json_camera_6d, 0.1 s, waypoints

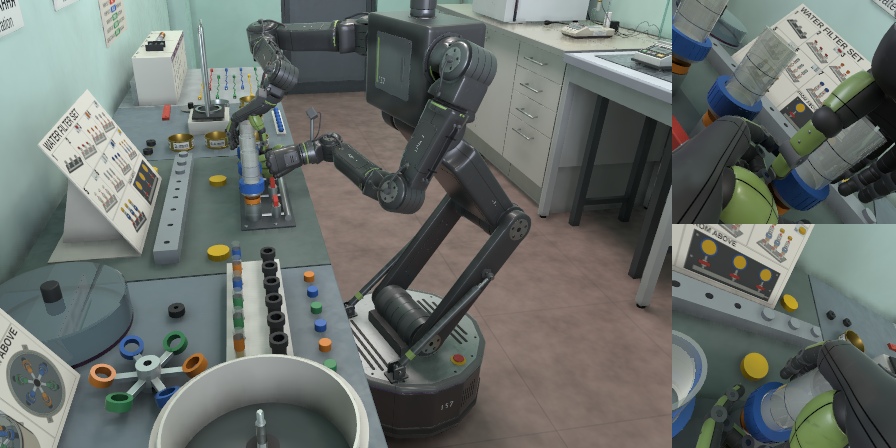R -240 -210 1494, -1 88 47, -96 -14 24, 71, tips 15 3 124, 21 89 125, 4 89 126, -12 89 122, -27 92 108. L -232 -181 1507, -88 -1 47, 43 -43 80, 47, tips 15 -5 124, 15 -89 125, 6 -43 74, -10 -41 63, -21 -38 58. Base. Camera 1409, 1 -88 -47
{"right": {"position": [-0.240, -0.210, 1.494], "rotation": [-0.276, 0.453, -0.848, -0.961, -0.137, 0.240], "gripper": 0.071, "thumb": [0.015, 0.003, 0.124], "index": [0.021, 0.089, 0.125], "middle": [0.004, 0.089, 0.126], "ring": [-0.012, 0.089, 0.122], "little": [-0.027, 0.092, 0.108]}, "left": {"position": [-0.232, -0.181, 1.507], "rotation": [-0.192, -0.904, -0.381, 0.431, -0.426, 0.795], "gripper": 0.047, "thumb": [0.015, -0.005, 0.124], "index": [0.015, -0.089, 0.125], "middle": [0.006, -0.043, 0.074], "ring": [-0.010, -0.041, 0.063], "little": [-0.021, -0.038, 0.058]}, "base": [0.000, 0.000, 0.000]}

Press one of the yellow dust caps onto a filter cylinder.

{"right": {"position": [-0.239, -0.230, 1.483], "rotation": [-0.125, 0.468, -0.875, -0.992, -0.064, 0.107], "gripper": 0.071, "thumb": [0.014, 0.002, 0.124], "index": [0.021, 0.089, 0.125], "middle": [0.004, 0.089, 0.126], "ring": [-0.012, 0.089, 0.122], "little": [-0.027, 0.092, 0.108]}, "left": {"position": [-0.231, -0.181, 1.506], "rotation": [-0.193, -0.906, -0.378, 0.425, -0.424, 0.799], "gripper": 0.047, "thumb": [0.015, -0.005, 0.124], "index": [0.015, -0.089, 0.126], "middle": [0.006, -0.043, 0.074], "ring": [-0.010, -0.041, 0.066], "little": [-0.021, -0.038, 0.059]}, "base": [0.000, 0.000, 0.000]}
